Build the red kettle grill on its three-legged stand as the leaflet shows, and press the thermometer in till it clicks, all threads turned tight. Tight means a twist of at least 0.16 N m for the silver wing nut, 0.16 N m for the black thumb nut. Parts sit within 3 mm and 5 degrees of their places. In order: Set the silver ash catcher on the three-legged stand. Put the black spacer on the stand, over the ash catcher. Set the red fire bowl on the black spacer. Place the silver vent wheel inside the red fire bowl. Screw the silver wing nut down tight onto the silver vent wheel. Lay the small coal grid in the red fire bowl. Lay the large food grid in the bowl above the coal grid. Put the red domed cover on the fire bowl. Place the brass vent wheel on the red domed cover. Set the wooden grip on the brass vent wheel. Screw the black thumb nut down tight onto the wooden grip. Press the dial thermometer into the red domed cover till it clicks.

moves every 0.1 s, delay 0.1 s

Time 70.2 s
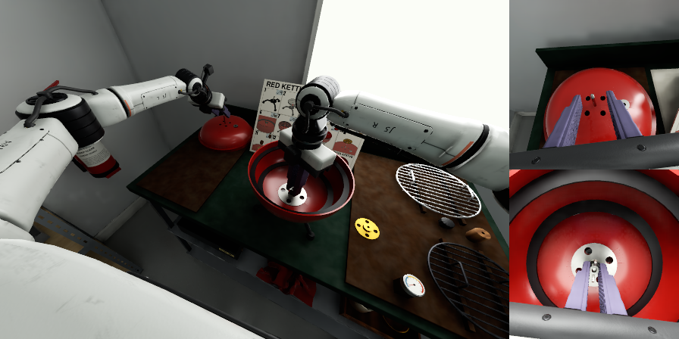C546 R527600327500600500536499407015e584537279 L462595430520572566596500471042e414541319

R501500501501531500500
hold
R501500501500502500500
hold
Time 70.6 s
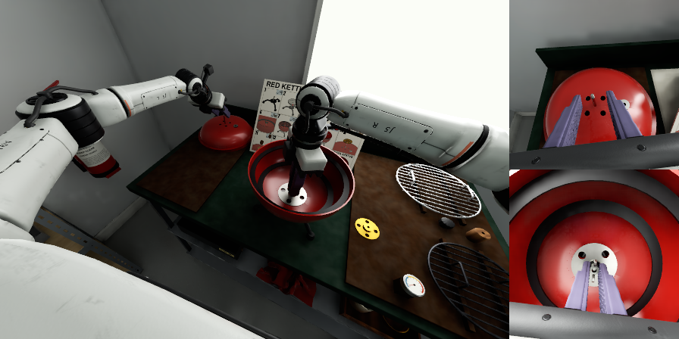C546 R527600327500600500509500400015e584538279 L462595430520572566596500471042e414541319

hold
R501500501500500500533
hold
hold
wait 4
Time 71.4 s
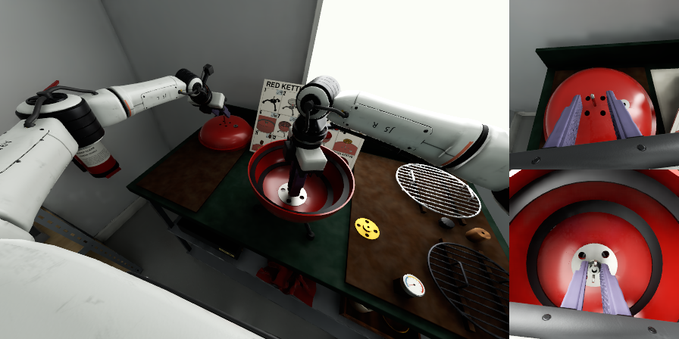C546 R527600327500600500509500400043e584538279 L462595430520572566596500471042e414541319

hold
R500500500500496500500
R500500500501478500500
R500500500501459500500
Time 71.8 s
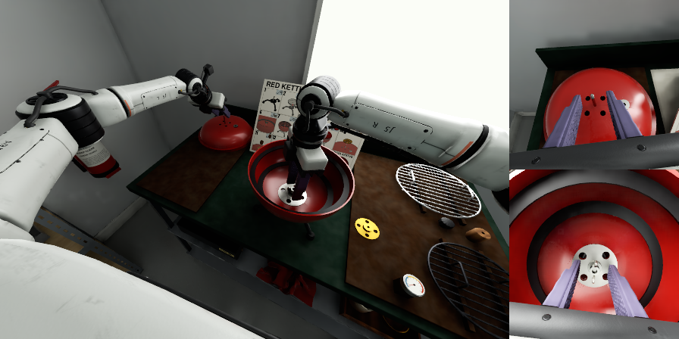C546 R527600327500600500523500403048e584538279 L462595430520572566596500471042e414541319

R500500500500450500500
R500500500500449500500
R500500500500449500500
R500500500500449499500
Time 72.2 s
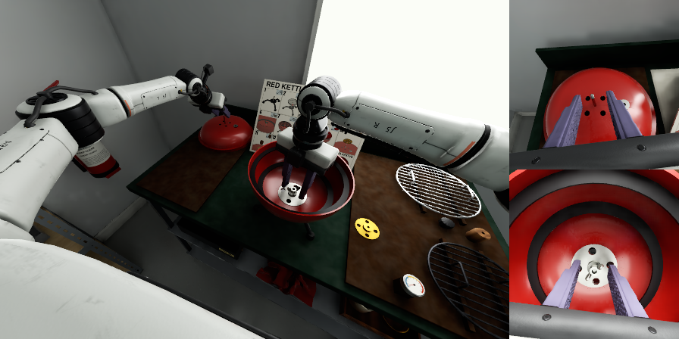C546 R527600327500600500579500438048e584537278 L462595430520572566596500471042e414541319

R500500500500449499500
R500500500500449500500
R500500500500449500500
R500500500500448500500
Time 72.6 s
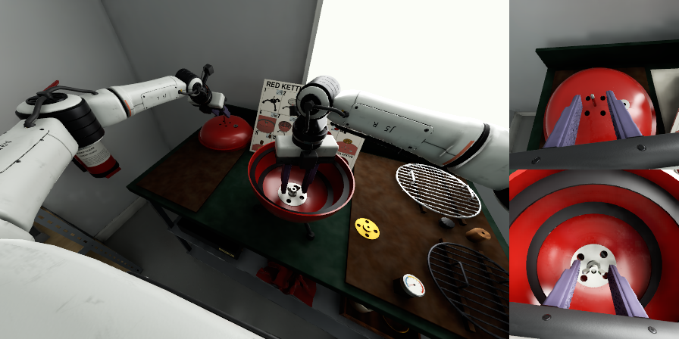C546 R527600327500600500598500522048e584537279 L462595430520572566596500471042e414541319

R500500500500448500500
R500500500500449500500
R500500500500449500500
R500500500500449500500
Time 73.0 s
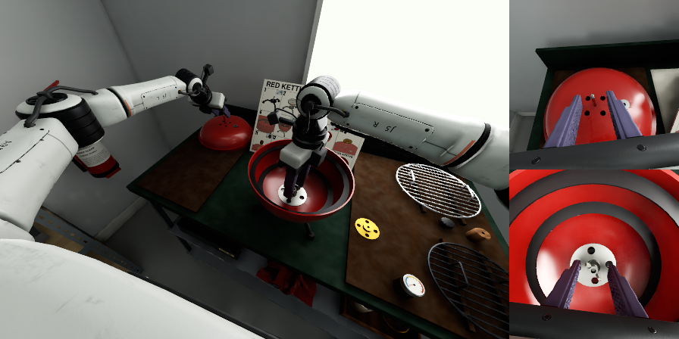C546 R527600327500600500561500579048e584537279 L462595430520572566596500471042e414541319

R500500500500449500500
R500500500500449500500
R500500500500449500500
R500500500500449500500
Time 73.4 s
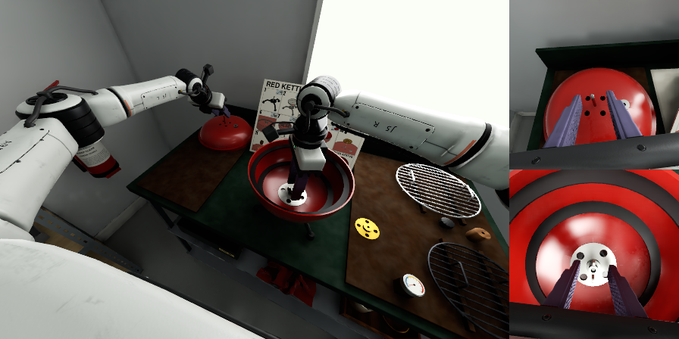C546 R527600327500600500478500598048e584537279 L462595430520572566596500471042e414541319

R500500500500449500500
R500500500500449499500
R500500500500448499500
R500500499500448500500
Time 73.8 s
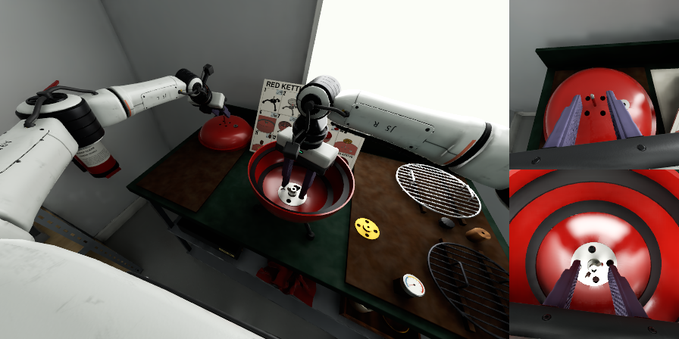C546 R527600327500600500421500561048e584537279 L462595430520572566596500471042e414541319

R500500499500449500500
R500500500500453500500
R500500500500471500500
R500500500500490500500
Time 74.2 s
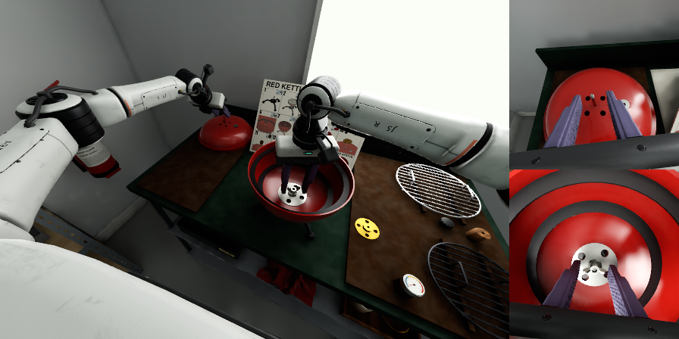C546 R527600327500600500400500492048e584537278 L462595430520572566596500471042e414541319

hold
R500500500500500500460
R500500500500500500460
R500500500500500500460
R500500500500500500461
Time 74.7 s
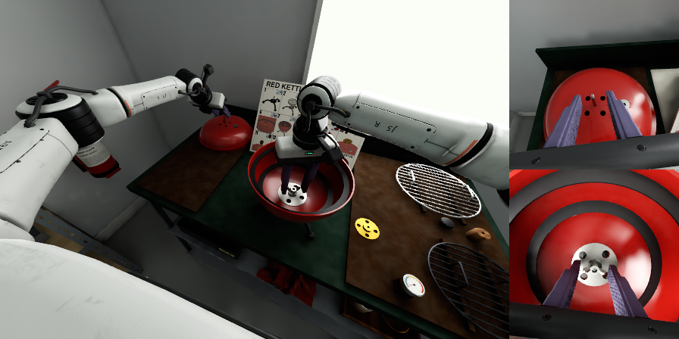C546 R527600327500600500401500490037e584537278 L462595430520572566596500471042e414541319

R500500500500504500500
R500501500500522500500
R500501500500541500500
R500501500500550500500
